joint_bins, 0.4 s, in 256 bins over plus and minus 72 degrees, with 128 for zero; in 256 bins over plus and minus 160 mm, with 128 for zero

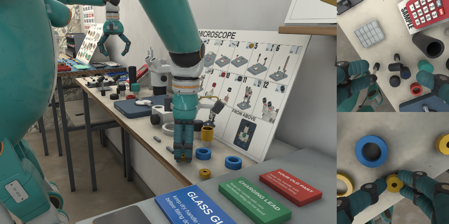R joints 61 87 -88 109 -98 54 -16, 343 -421 18, -1 -1 -100, -59 -80 1, 14, tips 0 -16 145, 12 14 147, -12 16 147. L joints 70 75 -63 109 -91 85 19, 428 295 172, 0 0 -100, 86 -51 0, 57, tips 0 38 136, 12 -37 137, -12 -37 137. Torso joints 486. Base. Camera 34 -898 305, 46 83 -31, 87 -49 0

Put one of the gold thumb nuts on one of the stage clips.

130 131 130 131 130 131 127 0 128 128 128 128 128 128 128 128 128 128 128 128 128 128 128 128 117 128 128 128 128 128 128 128 128 128 128 128 128 128
